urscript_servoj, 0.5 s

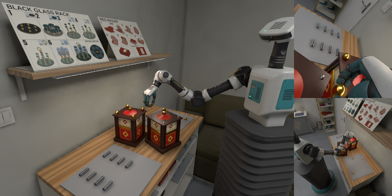R joints 46 23 84 41 -98 -26, 595 -326 288, 0 0 -100, 86 52 0, 20, tips 15 29 124, 24 64 125, 6 65 125, -10 41 64, -21 39 58. Torso joints 443. Base. Camera 753 769 724, -11 -94 -33, -99 12 0
servoj([0.8014, 0.4031, 1.4713, 0.7117, -1.7064, -0.4467])
rq_move(201)
set_thumb([0.015, 0.029, 0.124])
set_index([0.024, 0.064, 0.125])
set_middle([0.006, 0.065, 0.125])
set_ring([-0.010, 0.041, 0.064])
set_little([-0.021, 0.039, 0.058])
set_torso([0.443])
set_base([0.000, 0.000, 0.0000])

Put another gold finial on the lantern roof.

servoj([0.8028, 0.4017, 1.4669, 0.7103, -1.7036, -0.4484])
rq_move(241)
set_thumb([0.016, 0.032, 0.124])
set_index([0.024, 0.062, 0.125])
set_middle([0.006, 0.064, 0.124])
set_ring([-0.010, 0.041, 0.061])
set_little([-0.021, 0.039, 0.056])
set_base([0.004, 0.013, 0.0352])
